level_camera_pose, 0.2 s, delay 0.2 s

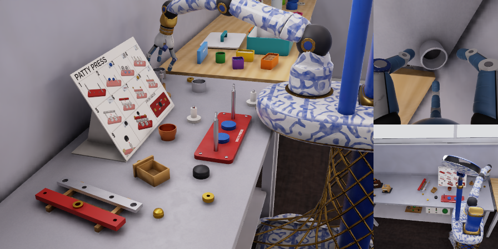R -139 603 1819, -25 96 9, -87 -26 41, 86, tips 0 -51 147, 45 25 147, -44 26 146. Base. Camera 669, -1 45 89, 100 3 0
R465651705475596509413474541086t500500500i500500500m500500500 B500500500

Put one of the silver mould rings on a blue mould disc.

R465652705475596510413473541076t500505500i496498500m505497500
